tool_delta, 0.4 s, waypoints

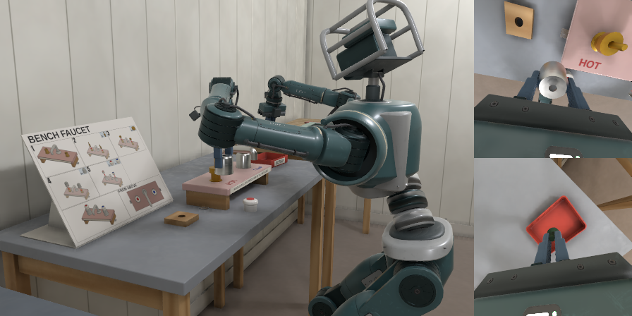R 135 285 1952, -13 97 22, 87 1 49, 9. L -38 278 1283, 1 100 0, 44 0 90, 51. Base. Camera 434, 0 20 98, 100 0 0

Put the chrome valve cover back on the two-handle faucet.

R500500500500500500491 L574589458500501500490 B500500500
